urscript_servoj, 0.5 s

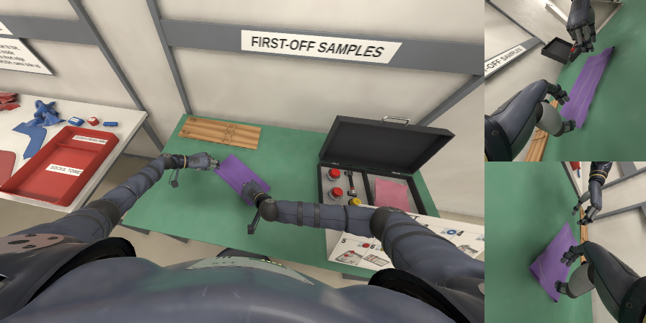R joints 36 28 -95 101 -13 -55 39, 412 -16 921, 42 -22 -88, 52 85 3, 39, tips 15 20 124, 24 74 125, 6 74 126, -10 40 66, -22 39 59. L joints 23 34 -38 58 119 -53 -118, 530 200 916, 32 -37 -87, -12 90 -42, 40, tips 15 -19 124, 23 -74 125, 7 -74 125, -10 -41 66, -21 -39 59. Torso joints 941. Base. Head 6 57. Camera 120 7 1639, 54 5 -84, 10 -100 0
servoj([0.6298, 0.4812, -1.6554, 1.7693, -0.2229, -0.9648, 0.6736]) # right
rq_move(151) # right
set_thumb([0.015, 0.020, 0.124]) # right
set_index([0.024, 0.074, 0.125]) # right
set_middle([0.006, 0.074, 0.126]) # right
set_ring([-0.010, 0.040, 0.066]) # right
set_little([-0.022, 0.039, 0.059]) # right
servoj([0.3974, 0.5874, -0.6658, 1.0105, 2.0848, -0.9283, -2.0614]) # left
rq_move(150) # left
set_thumb([0.015, -0.019, 0.124]) # left
set_index([0.023, -0.074, 0.125]) # left
set_middle([0.007, -0.074, 0.125]) # left
set_ring([-0.010, -0.041, 0.066]) # left
set_little([-0.021, -0.039, 0.059]) # left
set_torso([0.941])
set_base([0.000, 0.000, 0.0000])
set_head([0.0996, 0.9992])

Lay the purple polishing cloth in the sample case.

servoj([0.7200, 0.4889, -1.5921, 1.7118, 0.0365, -0.8499, 0.6430]) # right
set_index([0.024, 0.073, 0.125]) # right
set_little([-0.021, 0.039, 0.059]) # right
servoj([0.5238, 0.5853, -0.8156, 1.0409, 1.9259, -1.0309, -1.9619]) # left
rq_move(149) # left
set_base([0.000, 0.000, -0.0005])
set_head([0.1024, 0.9981])
